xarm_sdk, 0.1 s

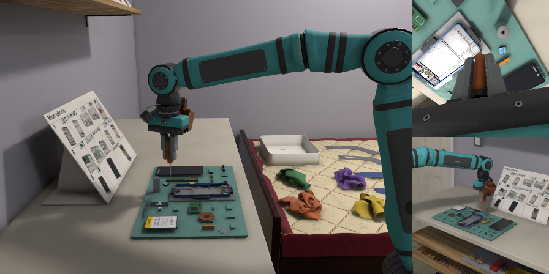R 727 -149 926, 0 0 -100, 94 -34 0, 15. Base. Camera 538 821 1274, 8 -95 -29, -100 -8 -1
arm.set_servo_cartesian([727.5, -148.6, 926.3, -180.0, -0.2, 70.1])
arm.set_gripper_position(115)
base.move(0.0, 0.0, 0.0)

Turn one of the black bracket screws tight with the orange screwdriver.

arm.set_servo_cartesian([706.1, -146.8, 925.5, -179.9, 0.1, 102.6])
arm.set_gripper_position(4)
base.move(0.0, 0.1, 0.0)
